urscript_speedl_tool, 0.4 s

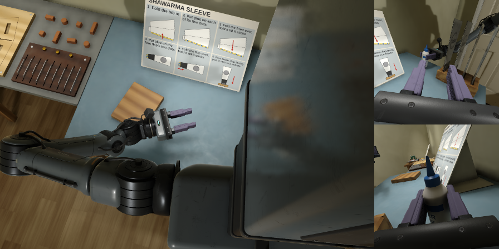R 317 1231 572, -90 -2 43, 43 0 91, 39. L 7 1116 439, 97 2 25, 25 0 -97, 40. Base. Camera 2091, 0 94 35, 100 0 0

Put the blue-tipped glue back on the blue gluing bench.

speedl(in_tool([-0.012, -0.001, 0.000, 0.00, 0.00, 0.00]), a=5) # right
rq_move(252) # right
speedl(in_tool([0.000, 0.000, 0.000, 0.00, 0.00, 0.00]), a=5) # left
rq_move(145) # left
set_base([0.000, 0.000, 0.000])
